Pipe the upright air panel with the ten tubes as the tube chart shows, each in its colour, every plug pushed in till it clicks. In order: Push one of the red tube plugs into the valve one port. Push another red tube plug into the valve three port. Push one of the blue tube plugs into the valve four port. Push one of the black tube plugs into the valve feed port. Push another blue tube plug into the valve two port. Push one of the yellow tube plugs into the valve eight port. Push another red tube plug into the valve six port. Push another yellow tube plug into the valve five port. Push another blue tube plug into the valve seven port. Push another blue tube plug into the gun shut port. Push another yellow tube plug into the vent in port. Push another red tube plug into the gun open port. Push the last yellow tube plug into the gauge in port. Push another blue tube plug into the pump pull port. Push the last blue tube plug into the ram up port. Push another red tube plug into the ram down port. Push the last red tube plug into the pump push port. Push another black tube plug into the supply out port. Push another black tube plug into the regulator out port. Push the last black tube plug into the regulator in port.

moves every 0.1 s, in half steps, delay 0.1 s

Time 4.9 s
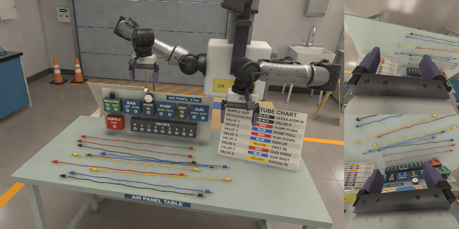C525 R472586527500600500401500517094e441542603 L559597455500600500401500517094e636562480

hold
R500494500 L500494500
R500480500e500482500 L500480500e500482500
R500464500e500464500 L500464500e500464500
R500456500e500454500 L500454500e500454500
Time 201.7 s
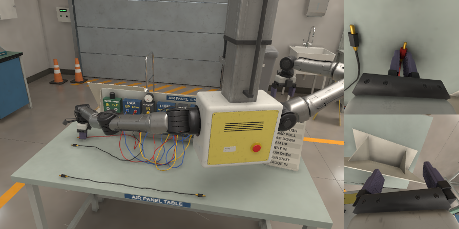C525 R654624593500600500599500516094e708579531 L370703598490599499493500600013e428644538

L504470499500524500500
L510454494500532500500
L517446487500536500500
L529436480500538500500
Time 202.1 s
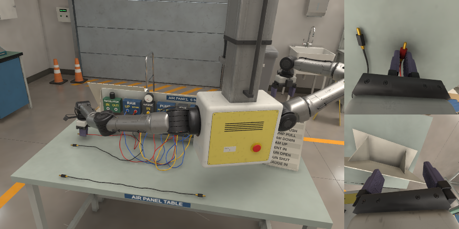C525 R654624593500600500599500516094e708579531 L371695598489599501512500599013e425642533

L543430473500538498500e469464417
L557426466500536498500e470456415
L568426462498534498500
L575430459498532498500
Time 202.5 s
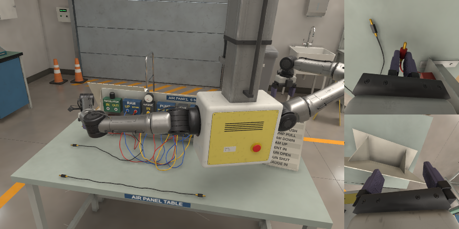C525 R654624593500600500599500516094e708579531 L381680591490599504538500592013e418635516

L580432463500530498500
L584436465500532498500
L585438468498534498500
L589442471498534500500
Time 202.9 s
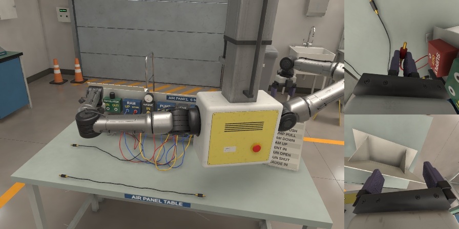C525 R654624593500600500599500516094e708579531 L401664582491599507562500579013e415625498

L594446474500536500500
L597450477500536498500
L599454479498536498500
L600460483498536498500
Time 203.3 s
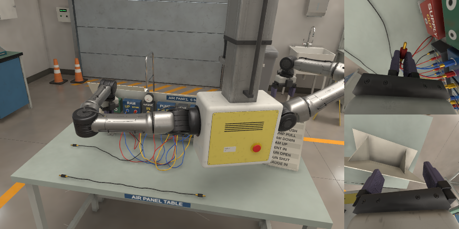C525 R655624593500600500599500516094e708579531 L419655577493599508578501562013e415621493

L604464484500538498500
L607472487500536498500
L609478490498536500500
L608488491498538500500
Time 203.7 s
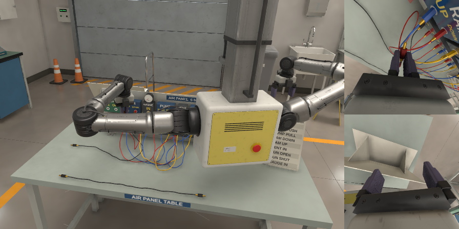C525 R654624593500600500599500516094e708579531 L441648574495599510592501539013e415621494

L610496492500538498500
L612506494500536498500e504524562
L609516498498536500500e510524576
L603526507498536500500e516534585
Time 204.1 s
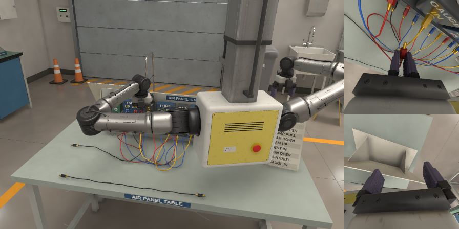C525 R654624593500600500599500516094e708579531 L465648572498599510599501512013e415625505

L593532515500534498500
L573532522500528498500
L550528532500522498500
L529520533500514500500
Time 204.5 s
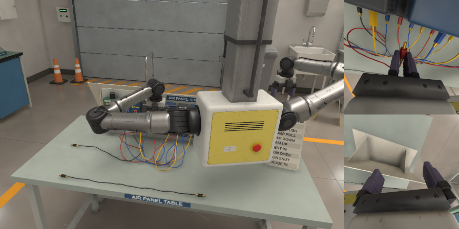C525 R655624593500600500599500516094e708579532 L483655576501599510599500488013e420633523

L515512526500508500500
L505504513
L501502504
hold
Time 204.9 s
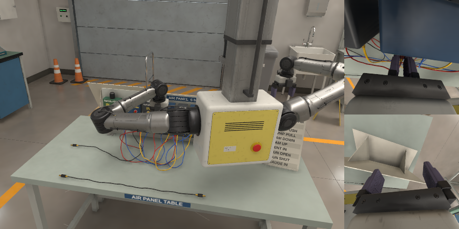C525 R655624593500600500599500516094e708579532 L486657580501599510599500483013e423637530

hold
hold
L499498504
L500498508
L501498513
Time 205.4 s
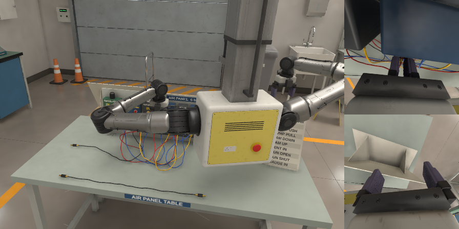C525 R654624593500600500599500516094e708579532 L486657581501599510599500483013e423637530

L501500513e499490506
L502498511e499488506
L502496511500500498500e501490506
L503496513e501492506
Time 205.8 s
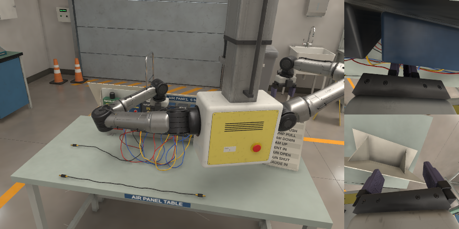C525 R654624593500600500599500516094e708579531 L486657583501600510599500483013e423635532

L503494515
L502494517504500499500
L502494517
L503494521506500499500
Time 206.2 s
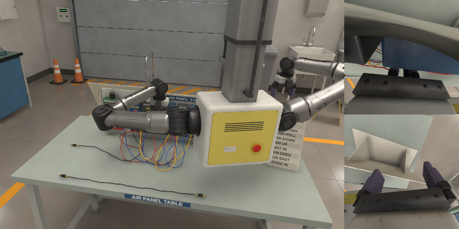C525 R654624593500600500599500516094e708579531 L487657585502600509599499483013e424635534

L505494526508500500500
L505494526
L503494521
hold
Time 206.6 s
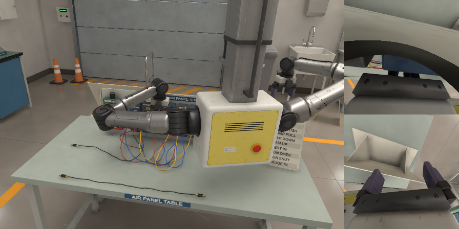C525 R654624592500600500599500516094e708579531 L487657586502600510599500483013e424635535

hold
hold
hold
L501496513504500499500
L501498506502500500513
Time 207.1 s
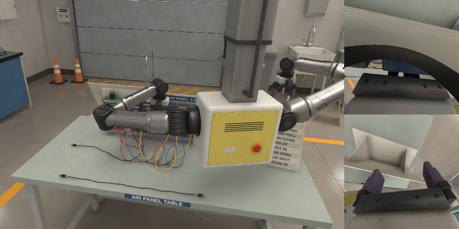C525 R654624592500600500599500516094e708579531 L487657586502599510599500483013e424635535

L501498504500500500500
hold
hold
hold
hold
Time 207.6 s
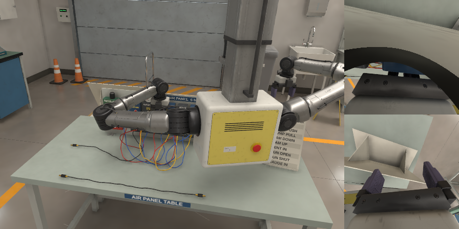C525 R655624593500600500599500516094e708579531 L487656586501600509599500483013e424635535

hold
hold
L499500496
L496494483500494500500
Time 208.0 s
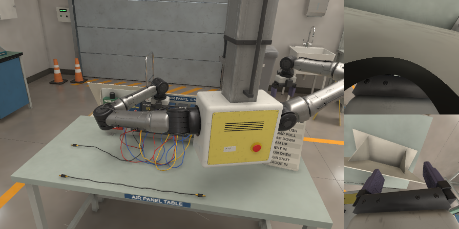C525 R655624593500600500599500516094e708579531 L487656587502600510599500483026e424635535

L492486470500488500500
L482468453500480500500
L470452442500474500500
L456440439498470500500
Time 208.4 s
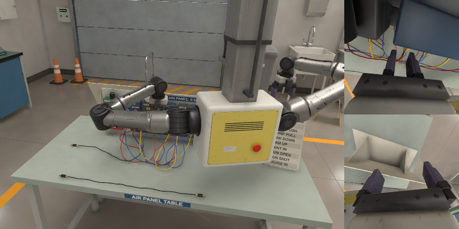C525 R655624593500600500599500516094e708579531 L484651579501599510600500494026e422632530

L446438441498466500500
L433450440498464500500
L422472437498464500500
L415498438498464500500
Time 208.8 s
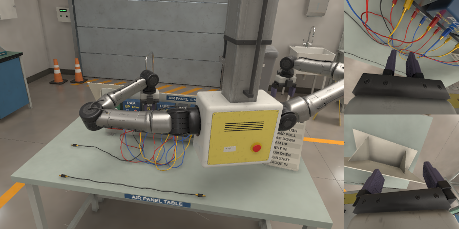C525 R655624593500600500599500516094e708579531 L471640566498600509598500520026e416624513

L415520442500464500500
L414534446500466500500
L416540446498468500500e524456372
L416542446500466500500e533460389
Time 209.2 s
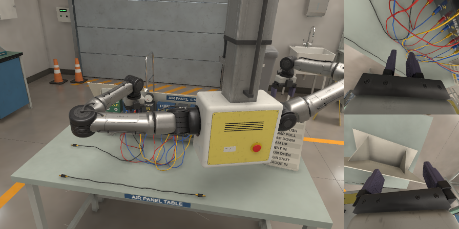C525 R655624593500600500599500516094e708579531 L453645553497600508590499544026e416614482

L420544447500466500500e536460404
L418546447500468502500e536462420
L420546447500468502500e534472432
L418546447500468500500
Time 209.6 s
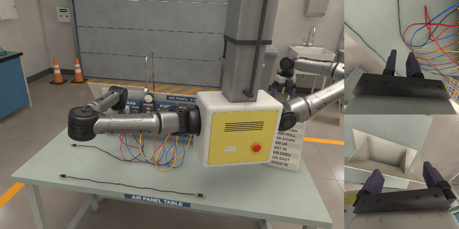C525 R655624593500600500599500516094e708579531 L435655542495600506576500565026e424605460

L419546449500468500500
L419546449498470500500
L419546449498470500500
L420546447500470500500
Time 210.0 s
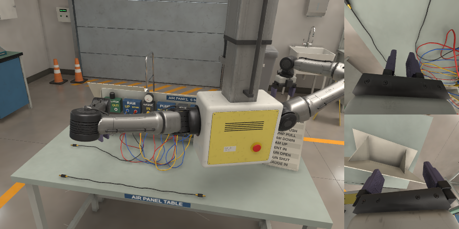C525 R655624593500600500599500516094e708579531 L417665531494600504558500581026e429601450

L422548448500470500500e510502484
L420548447500472502500e504508493
L419548449500472502500e498512500
L421546451500472500500
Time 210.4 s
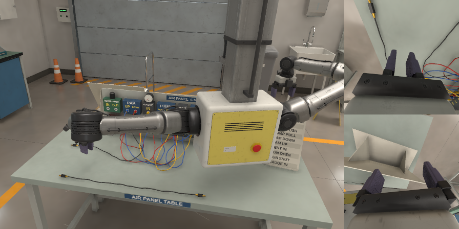C525 R655624593500600500599500516094e708579531 L399676519493600503539500592026e432601447

L426544455500474500500
L437538461500478500500
L446532467500482500500
L459524474500486500500
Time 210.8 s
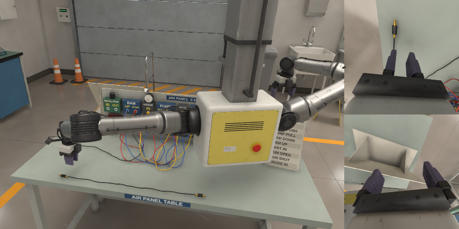C525 R654624593500600500599500516094e708579531 L384685509494600502522500598026e430603448

L471518483500490500500
L486510491500494502500
hold
hold
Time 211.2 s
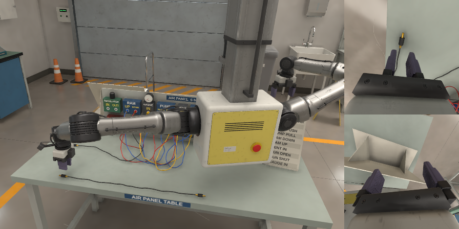C525 R654624593500600500599500516094e708579531 L379688506493600501515500599026e429604450

hold
L502512498
L505526497498502498500
L507540497
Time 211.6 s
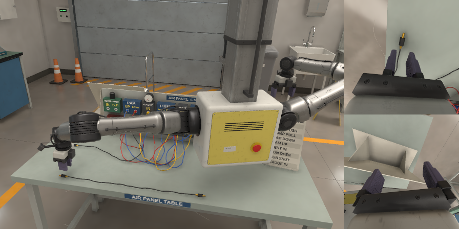C525 R654624593500600500599500516094e708579531 L379690506493600501515500599026e429604450

L504548499500502500500
L502546498
L500538500e494516507
L500528500
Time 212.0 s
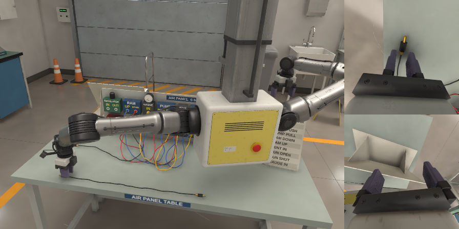C525 R655624593500600500599500516094e708579531 L380699505494600501517501599026e427607453

L500518500
L500510500
L500506500
L500504500
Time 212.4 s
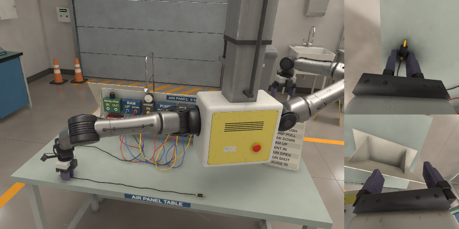C525 R654624593500600500599500516094e708579531 L380703505494600501517500599026e426609454

L500504500500500500474
hold
hold
hold
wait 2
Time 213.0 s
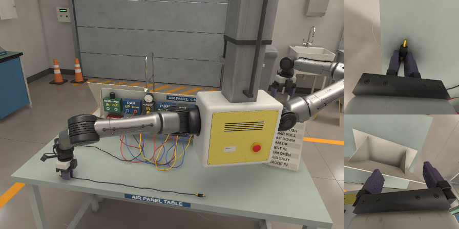C525 R654624593500600500599500516094e708579531 L380703505494600501517500599014e426609454

hold
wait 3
L502486502500506500500
L502466509500514500500
L506450526500526498500
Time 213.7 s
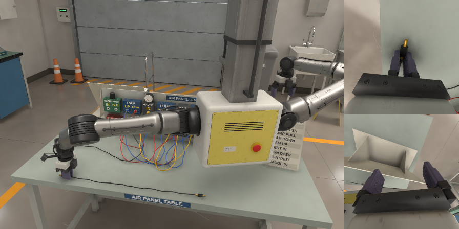C525 R655624593500600500599500516094e708579531 L380701506494600501520500598013e426608453

L510446545500534498500
L516456565500536500500
L521472579500538500500
L522480585500538500500
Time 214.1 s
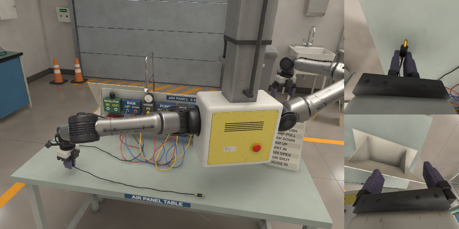C525 R654624593500600500599500516094e708579531 L382691515495600502540500592013e426607454

L522484587500538500500
L522486585500538500500
L524486585500538500500
L524486583500538500500
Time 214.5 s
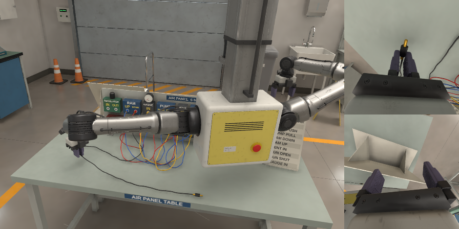C525 R654624593500600500599500516094e708579531 L387687533496600504565500576013e422610463

L526486584500538500500
L529488582502538500500
L531490583502538500500
L535492582500538500500
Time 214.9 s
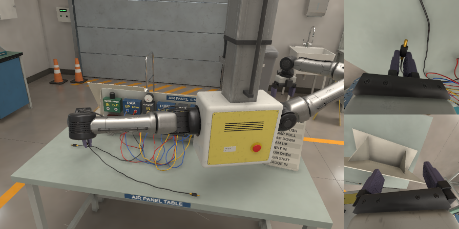C525 R654624593500600500599500516094e708579531 L393684551497600505584500555013e418615474

L541492583500538500500
L549494583500538500500
L554498580500538500500
L553504575500538498500
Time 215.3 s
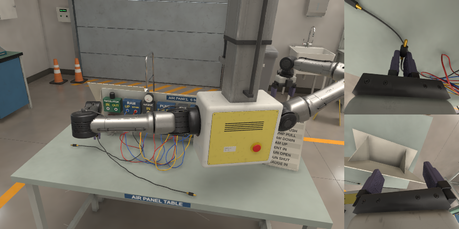C525 R654624593500600500599500516094e708579531 L402683569498600506596500528013e415620488

L546506570500538498500
L535508563502538500500
L526510557502536500500e502512554
L517510543500528500500
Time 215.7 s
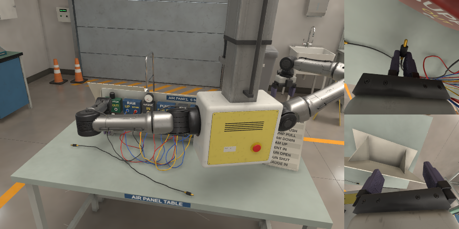C525 R655624593500600500599500516094e708579531 L413684586501600506600499496013e415626504

L509506531500520500500
L503506515500512500500
hold
hold
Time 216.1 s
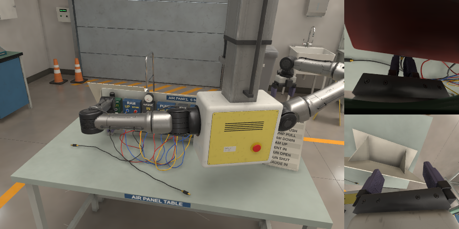C525 R655624593500600500599500516094e708579531 L414686592502600506599499483013e416627508

hold
hold
L501498504
L502498509502498502500
L504500511
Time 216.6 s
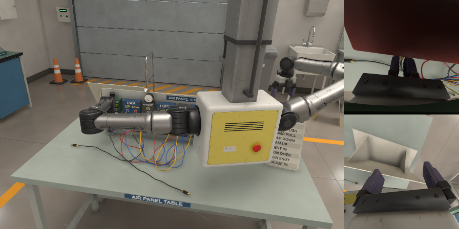C525 R655624593500600500599500516094e708579531 L414686592502600506599499483013e416627508

L504500511504500499500
L501498513511500498500
L501494513515500497500
L500492516517500498500
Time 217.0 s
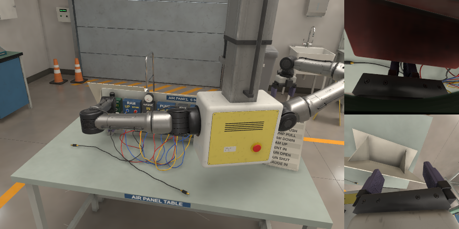C525 R655624593500600500599500516094e708579531 L415686594502600509599500484013e416627509

L501494521517500498500
L503496521515500497500
L503494523513500499500
L502494527
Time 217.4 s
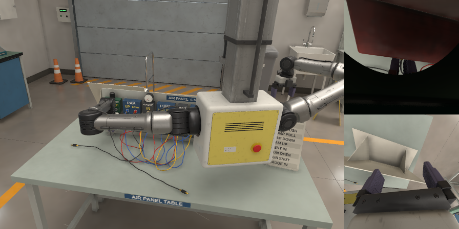C525 R654624593500600500599500516094e708579532 L415686595503598519599500483013e416627507

L504494530508500500500
L504494528
hold
hold
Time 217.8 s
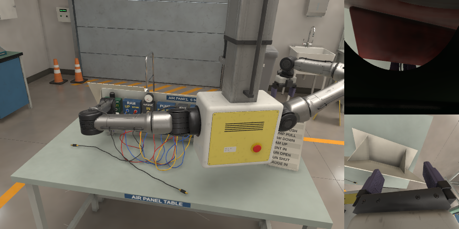C525 R654624593500600500599500516094e708579532 L416686597503598521599500483013e416627507

hold
L501494515502500500500
L500494510498500500513
hold
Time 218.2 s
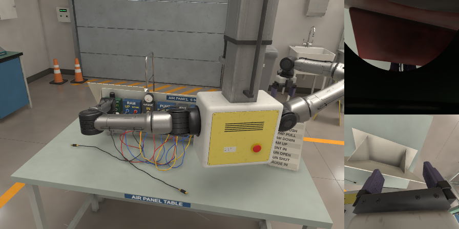C525 R655624593500600500599500516094e708579531 L416686597503598520599500483013e416627508

L500494510
hold
hold
hold
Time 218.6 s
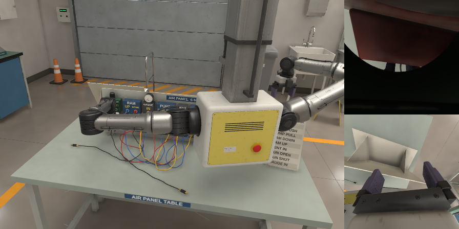C525 R655624593500600500599500516094e708579531 L416686597504598521599500483026e416627508

L499492506498498500500
L493488494498492500500
L484482482498482500500
L465480472496472501500
L449480472496466501500
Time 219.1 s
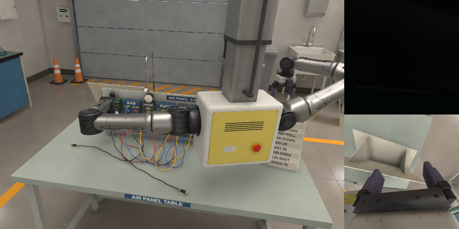C525 R655624593500600500599500516094e708579531 L413683595502598520600500492026e415626504

L434478483496464499500
L428476494496464499500
L423478503498462500500
L425482506498462500500
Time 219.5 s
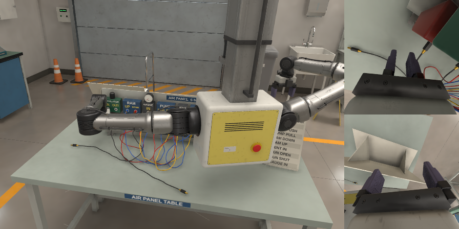C525 R654624593500600500599500516094e708579531 L401679592497598518599500516026e415625503

L429486505498462500500
L434488504498464500500
L441492499498464502500
L450498495498464502500e501494523
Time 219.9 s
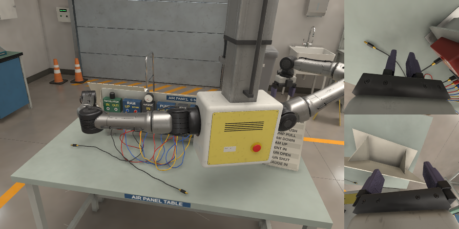C525 R654624593500600500599500516094e708579531 L385676593494599515590499543026e416626509

L459504489498462500500
L466504486498462500500
L473510484498464500500
L478514481498464500500
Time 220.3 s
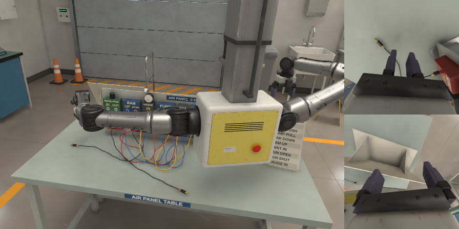C525 R654624593500600500599500516094e708579531 L376676591490599511575500567026e416625513

L481516477498462500500
L481518473498462498500
L485518474498464498500
L489518477500464500500
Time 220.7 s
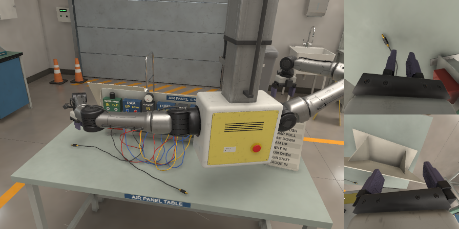C525 R654624593500600500599500516094e708579531 L371680585489599506550500587026e416626512

L491518477500464500500
L491518475498464498500
L492518474498464498500
L494520474500466498500
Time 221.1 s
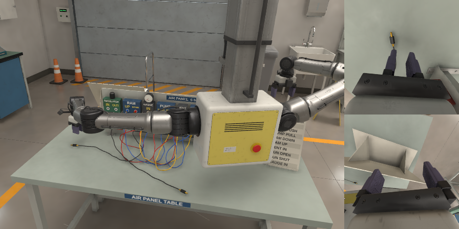C525 R655624593500600500599500516094e708579531 L369683581489599503528500596026e416627510

L495518478500472498500
L495512485500480498500
L496506491500490500500
hold
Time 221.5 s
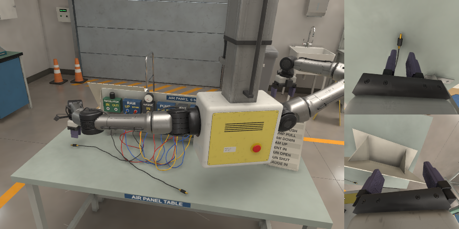C525 R655624593500600500599500516094e708579531 L368687576490599501507500600026e416628508

hold
hold
L502512498
L505528497500500498500
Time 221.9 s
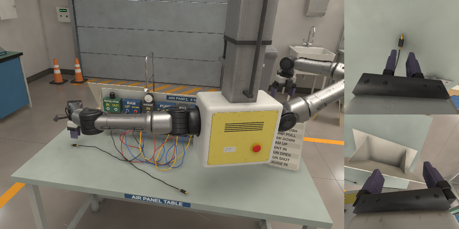C525 R654624593500600500599500516094e708579531 L367687576489599500506500600026e416628508

L507544495
L505552497
L502548498
L502540500
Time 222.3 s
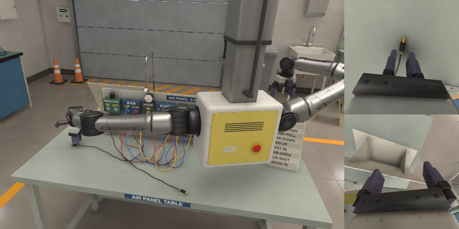C525 R655624593500600500599500516094e708579531 L368697575490600500506500600026e416630508

L500528500
L500518500
L500512500
L500508500
